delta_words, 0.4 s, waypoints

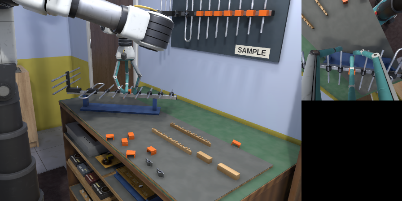R -105 315 1078, 1 100 0, -87 1 49, 30, tips 0 -42 200, 10 5 200, -9 6 200. Base. Camera 453, 1 32 95, 100 -2 0

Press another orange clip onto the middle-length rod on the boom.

R right 19 down 46 near 114 cw 27 tipleft 1 open 1t500500500i500500500m500500500 B500500500
